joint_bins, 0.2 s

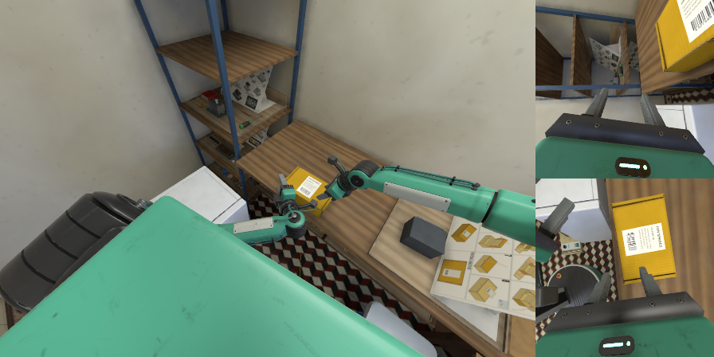R joints 84 18 -111 89 85 -42 -8, 591 52 180, 10 41 -91, 99 -16 3, 54. L joints 11 21 -50 109 -58 -97 -14, 532 225 192, 73 65 -19, -21 -4 -98, 60. Torso joints 805. Base. Head 31 51. Camera 120 39 789, 53 32 -78, 51 -86 0

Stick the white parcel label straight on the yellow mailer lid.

138 142 126 150 124 126 138 138 128 128 128 129 128 128 127 139 127 128 128 128 128 128
